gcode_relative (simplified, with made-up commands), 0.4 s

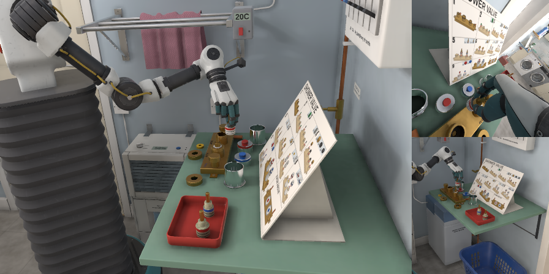R 520 -353 128, 0 0 -100, -10 -99 0, 11, tips 16 32 124, 24 58 125, 7 59 125, -10 43 56, -22 41 51. Base. Camera 10 -1321 592, 36 83 -43, 90 -42 -7

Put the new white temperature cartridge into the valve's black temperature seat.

G91 G1 X0.2 Y54.6 Z-17.8 A0.0 B0.0 C0.4 S0.0
